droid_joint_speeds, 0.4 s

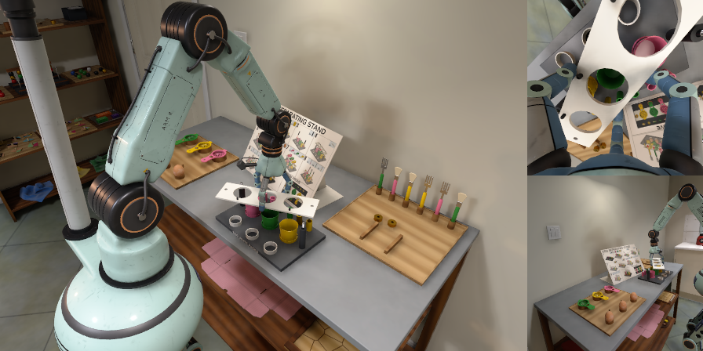R joints 0 25 116 0 39 -25, 407 -2 944, -10 0 -100, 90 43 -9, 92, tips 0 -65 146, 42 29 147, -36 27 146. Torso joints 309. Base. Camera -199 -613 1596, 58 60 -55, 71 -70 -2

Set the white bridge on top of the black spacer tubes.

[0.07, 0.00, -0.03, 0.10, 0.04, 0.43, 0.46, 0.000, 0.000, 0.000, 0.000, 0.000, 0.000, 0.000, 0.000, 0.000, 0.000, 0.000, 0.000, 0.000]
